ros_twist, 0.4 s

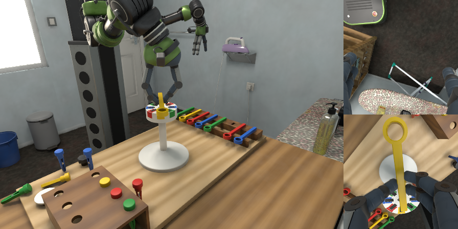R 429 -445 255, -7 -2 -100, -90 -44 7, 6, tips 0 -11 145, 12 12 146, -12 12 146. L 329 381 260, 0 0 -100, 17 99 0, 126, tips 0 75 145, 12 -74 147, -12 -74 147. Base. Camera 655 -944 449, -34 85 -41, 93 36 -3

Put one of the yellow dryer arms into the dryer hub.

right_twist: {linear: {x: -0.003, y: 0.000, z: -0.005}, angular: {x: 0.00, y: 0.00, z: -0.04}}
right_gripper: {position: 0.000}
right_thumb: {thumb_x: 0.000, thumb_y: 0.000, thumb_z: 0.000}
right_index: {index_x: 0.000, index_y: 0.000, index_z: 0.000}
right_middle: {middle_x: 0.000, middle_y: 0.000, middle_z: 0.000}
left_twist: {linear: {x: 0.000, y: 0.001, z: 0.000}, angular: {x: 0.00, y: 0.00, z: 0.00}}
left_gripper: {position: 0.126}
left_thumb: {thumb_x: 0.000, thumb_y: 0.000, thumb_z: 0.000}
left_index: {index_x: 0.000, index_y: 0.000, index_z: 0.000}
left_middle: {middle_x: 0.000, middle_y: 0.000, middle_z: 0.000}
cmd_vel: {linear: {x: 0.000, y: 0.000}, angular: {z: 0.000}}
